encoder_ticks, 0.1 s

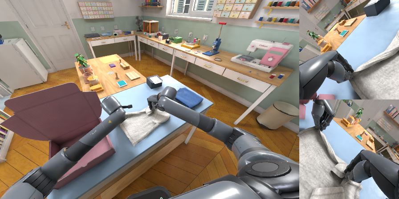R joints 25 47 -36 111 39 -62 24, 592 -156 46, 3 2 -100, 90 43 3, 0, tips 16 39 124, 24 50 125, 6 51 126, -13 48 121. L joints 35 29 -48 103 12 -86 61, 596 74 45, -1 4 -100, -100 -8 1, 0, tips 16 -41 124, 24 -53 125, 6 -51 126, -13 -47 121. Torso joints 579. Base. Head -14 43. Camera 131 -21 579, 71 -18 -68, -25 -97 0
2334,2586,1642,3313,2489,1338,2327,0,16,39,124,24,50,125,6,51,126,-13,48,121,2441,2378,1506,3223,2188,1072,2746,0,16,-41,124,24,-53,125,6,-51,126,-13,-47,121,579,0,0,2048,1885,2537

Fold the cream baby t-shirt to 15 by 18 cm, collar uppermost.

2337,2590,1647,3322,2495,1329,2329,0,19,63,115,23,36,119,6,42,121,-12,48,121,2444,2376,1515,3239,2197,1046,2745,0,20,-68,111,23,-36,118,6,-41,120,-12,-48,121,579,0,0,2048,1887,2536
